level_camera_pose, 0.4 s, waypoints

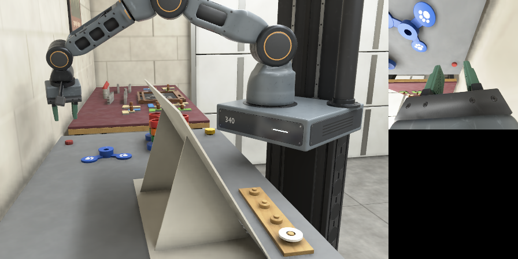R -397 221 1061, -12 95 28, -91 1 -42, 43. Base. Camera 360, 0 25 97, 100 1 0
R401555515488595528409501458043 B500500500

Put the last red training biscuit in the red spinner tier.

R390566542465589528439501421043
